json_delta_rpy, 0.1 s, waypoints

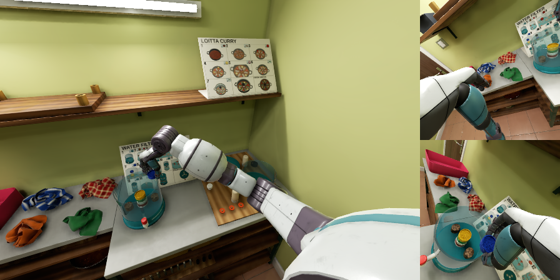R 739 -120 237, 0 0 -100, 92 39 0, 42, tips 21 25 153, 34 88 154, 9 88 154. L 550 372 286, 0 0 -100, -100 0 0, 119, tips 21 13 152, 30 -130 154, 6 -130 154. Base. Head -33 31. Camera 118 -49 762, 72 -47 -52, -55 -84 0

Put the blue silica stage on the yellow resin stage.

{"right": {"position": {"x": 12.0, "y": 70.6, "z": -1.4}, "rotation": {"roll": 0.0, "pitch": -0.3, "yaw": 1.1}, "grip": 0.23, "thumb": {"thumb_x": 1.0, "thumb_y": 11.0, "thumb_z": -1.9}, "index": {"index_x": -0.9, "index_y": -6.8, "index_z": -1.2}, "middle": {"middle_x": -0.1, "middle_y": -3.9, "middle_z": -1.1}}, "left": {"position": {"x": 0.5, "y": -0.2, "z": 0.3}, "rotation": {"roll": -0.1, "pitch": -0.1, "yaw": -0.1}}, "base": {"forward": -0.1, "left": -0.4, "turn_left": 0.0}, "head": {"pan": 0.3, "tilt": 0.0}}
